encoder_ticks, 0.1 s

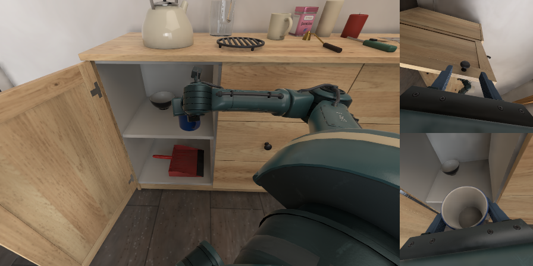R joints 66 72 -65 128 31 -90 82, 490 -379 668, 69 -43 -58, -52 -85 1, 79. L joints 97 57 -126 70 -151 -65 -29, 574 269 679, 35 -94 0, 0 0 100, 63. Torso joints 22. Camera 92 -59 962, 58 -54 -61, -68 -73 0
2801,2872,1305,3507,2402,1021,2985,79,3157,2701,611,2846,325,1307,1714,63,22

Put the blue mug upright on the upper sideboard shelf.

2740,2815,1267,3442,2312,1060,3026,69,3156,2701,611,2845,325,1307,1713,63,22
